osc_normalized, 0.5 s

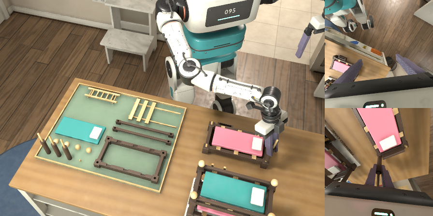R 655 -6 133, 33 12 -94, -36 93 0, 18. L 380 280 333, 0 0 -100, 0 100 0, 128. Base. Camera 1118 -606 1235, -57 19 -80, 31 95 0

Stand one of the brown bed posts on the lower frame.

[0.000, -0.002, -0.066, 0.000, 0.000, 0.000, 0.87, 0.000, 0.000, 0.000, 0.000, 0.000, 0.000, -1.00, 0.000, 0.000, 0.000]
